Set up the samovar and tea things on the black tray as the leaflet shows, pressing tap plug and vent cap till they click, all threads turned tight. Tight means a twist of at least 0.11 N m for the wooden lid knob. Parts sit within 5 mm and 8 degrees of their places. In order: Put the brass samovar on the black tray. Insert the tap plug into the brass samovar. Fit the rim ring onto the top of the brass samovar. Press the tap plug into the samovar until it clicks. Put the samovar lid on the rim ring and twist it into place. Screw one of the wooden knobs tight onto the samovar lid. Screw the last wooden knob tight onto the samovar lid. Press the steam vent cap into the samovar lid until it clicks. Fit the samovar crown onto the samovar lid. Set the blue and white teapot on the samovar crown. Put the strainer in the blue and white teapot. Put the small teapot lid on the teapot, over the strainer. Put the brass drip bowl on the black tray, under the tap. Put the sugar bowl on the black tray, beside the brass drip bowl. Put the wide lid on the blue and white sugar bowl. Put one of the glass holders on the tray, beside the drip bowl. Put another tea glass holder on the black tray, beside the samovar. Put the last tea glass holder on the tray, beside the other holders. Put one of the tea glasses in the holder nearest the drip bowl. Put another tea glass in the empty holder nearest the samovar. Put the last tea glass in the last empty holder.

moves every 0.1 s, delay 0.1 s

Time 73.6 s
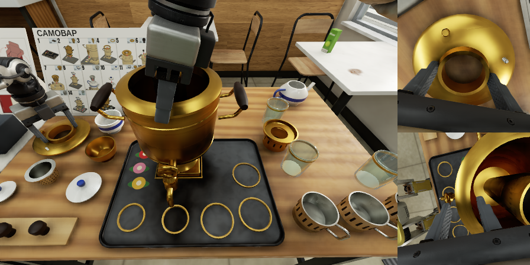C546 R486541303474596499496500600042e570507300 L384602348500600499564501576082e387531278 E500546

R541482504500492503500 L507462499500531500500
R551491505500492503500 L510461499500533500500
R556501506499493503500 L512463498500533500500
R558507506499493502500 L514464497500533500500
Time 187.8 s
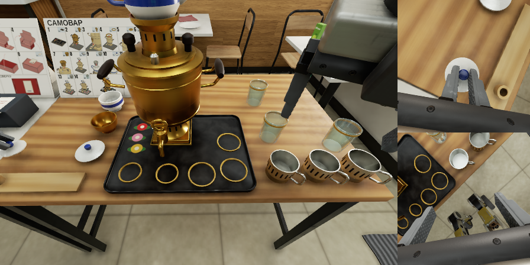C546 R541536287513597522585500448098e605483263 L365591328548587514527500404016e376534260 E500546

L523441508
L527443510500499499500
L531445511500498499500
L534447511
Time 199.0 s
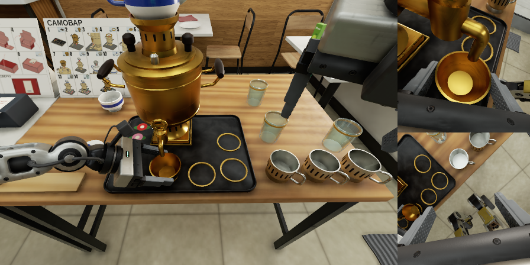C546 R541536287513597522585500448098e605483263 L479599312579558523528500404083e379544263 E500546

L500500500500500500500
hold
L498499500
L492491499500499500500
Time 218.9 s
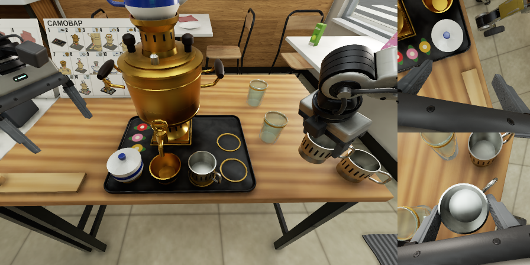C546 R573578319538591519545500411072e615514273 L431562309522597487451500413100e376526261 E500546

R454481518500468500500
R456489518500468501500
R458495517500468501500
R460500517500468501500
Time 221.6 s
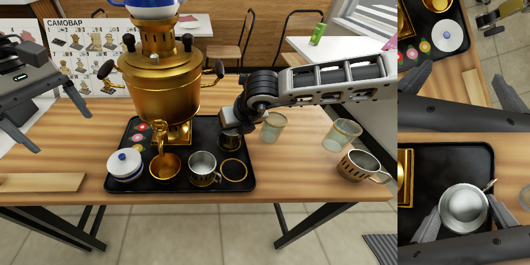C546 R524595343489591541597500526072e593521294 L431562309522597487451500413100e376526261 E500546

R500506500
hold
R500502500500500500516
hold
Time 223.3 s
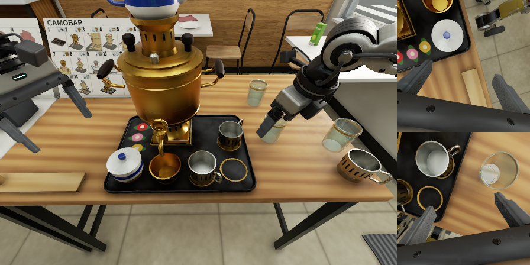C546 R552576328487597519582500558098e614514275 L431562309522597487451500413100e376526261 E500546

R566501483492490494500e521508465
R566504485493492494500
R566505486495495495500
R566507486496497495500
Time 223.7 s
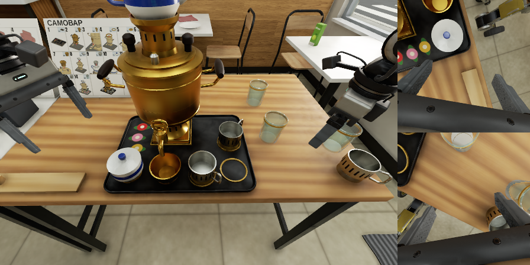C546 R579576321493599507573500569098e623517259 L431562309522597487451500413100e376526261 E500546

R564512487496499496500
R558516489497499497500
R542520492497498497500
R525520495497498496500
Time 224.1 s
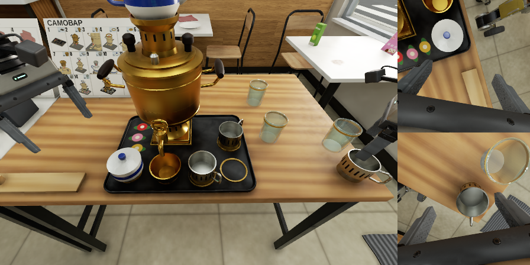C546 R605581316497600503571500570098e628524246 L431562309522597487451500413100e376526261 E500546

R511513498498498497500
R503505500
hold
R500500500
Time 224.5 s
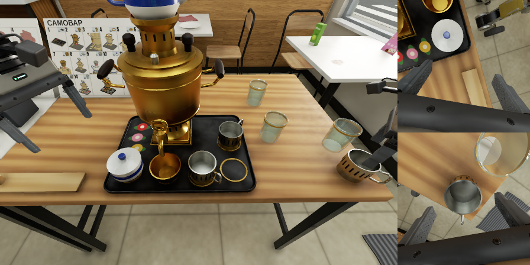C546 R609586315500600500569500572098e628525245 L431562309522597487451500413100e376526261 E500546

R500502500
R500511499
R500520498
R500523498
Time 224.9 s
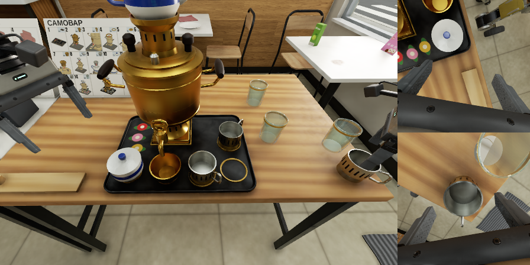C546 R609589315500600500569500572098e628526245 L431562309522597487451500413100e376526261 E500546

R500522499
R500517500
R500512501500500500461
R500506501
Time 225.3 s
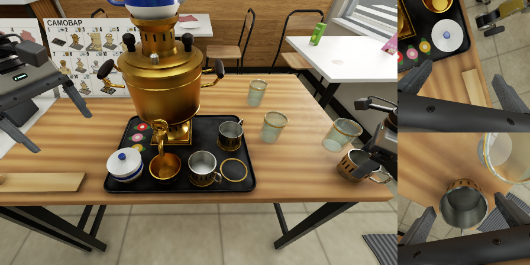C546 R609597314500600500569500572098e628527246 L431562309522597487451500413100e376526261 E500546

R500502500
hold
R499499499
R497490499500499500500
R492480500500498500500
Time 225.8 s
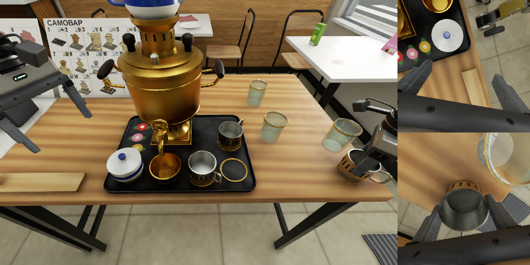C546 R609598314500600500569500572070e628527247 L431562309522597487451500413100e376526261 E500546

R477478501500496500500e497490506
R460481502500494500500e496489515
R448485503500494500500e493489523
R441490502499494500500e489487531
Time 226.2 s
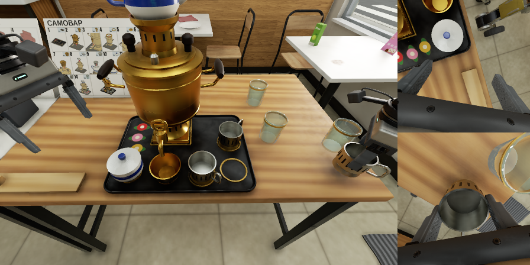C546 R599590315500600501565499576070e627524249 L431562309522597487451500413100e376526261 E500546

R438492504500494500500
R438493504500494500500
R437495504500494501500
R437497504500494501500
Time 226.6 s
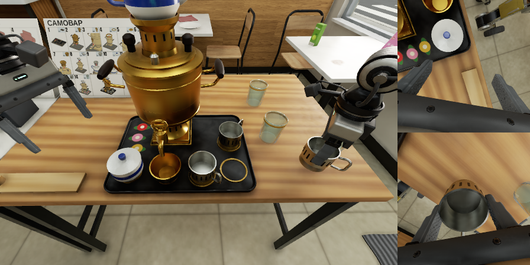C546 R574586316501600500558499581070e621519264 L431562309522597487451500413100e376526261 E500546

R437500502500494500500e466488543
R437502500500495500500e463491541
R439506498500496501500e459494538
R442509497500497501500
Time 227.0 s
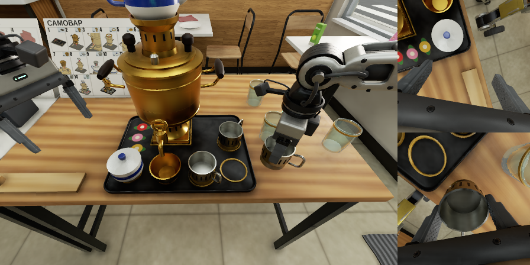C546 R547586317501600500551499586070e607514282 L431562309522597487451500413100e376526261 E500546

R454509498500498500500
R467507499500498501500
R483503500
R495501500
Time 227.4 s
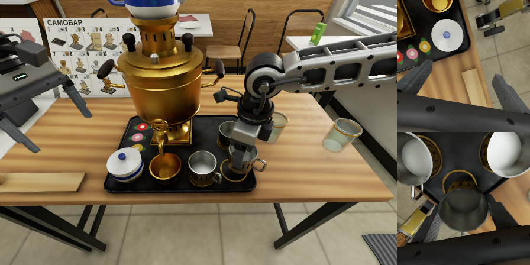C546 R527590316500600500548500588070e592514294 L431562309522597487451500413100e376526261 E500546

hold
hold
hold
R500506499
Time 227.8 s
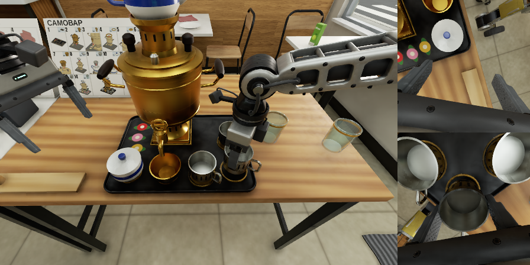C546 R525590316500600500548500588070e591515294 L431562309522597487451500413100e376526261 E500546

R499512499
R499513499500500499500
R500511499
R500508500
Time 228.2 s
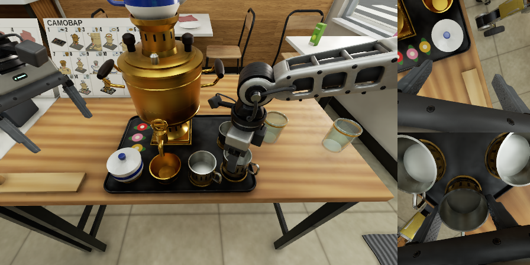C546 R525594316500600500548500588070e590516295 L431562309522597487451500413100e376526261 E500546

R500506500
hold
R500501500500500500518
R500500500
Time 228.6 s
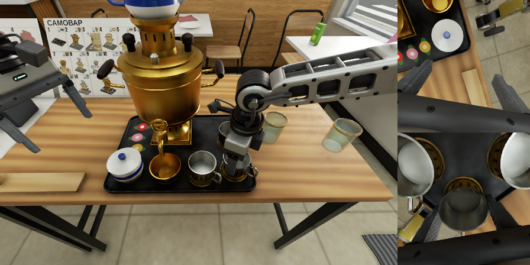C546 R525597315501600500548500588070e590518296 L431562309522597487451500413100e376526261 E500546

hold
hold
R500498500
R500489501501501502500
R501478503503503504500
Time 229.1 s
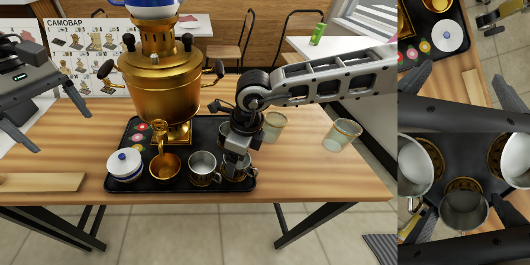C546 R525597315501600500548500588088e590518296 L431562309522597487451500413100e376526261 E500546

R503469508504505506500
R505466513504507507500
R510466523505510507500e516488486
R516468533506513508510e517490485
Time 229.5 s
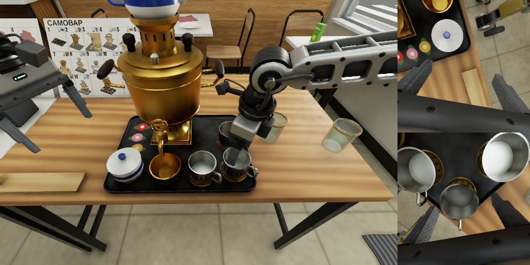C546 R526585319493600505554499584088e596514291 L431562309522597487451500413100e376526261 E500546

R521472545506515508500
R526476553507516508500
R528481557508517507500
R529484559508517507500
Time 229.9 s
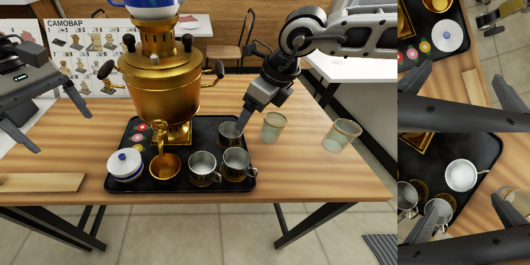C546 R534573337484597517570500571092e602512286 L431563309522597487451500413100e376526261 E500546

R529488560508517506500
R529491561509516505500e493502506
R529495562509515505500
R528500562510515504500
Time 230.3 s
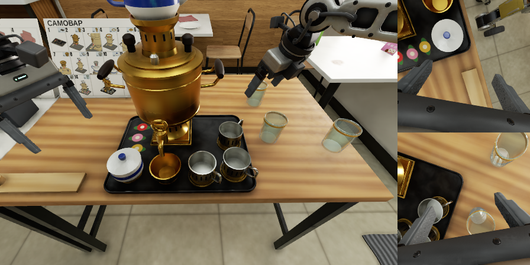C546 R547567362481593532586500552098e601513287 L431562309522597487451500413100e376526261 E500546

R524510560511514504500
R519519555511513504500
R511525540510510503500
R503525525508507502500
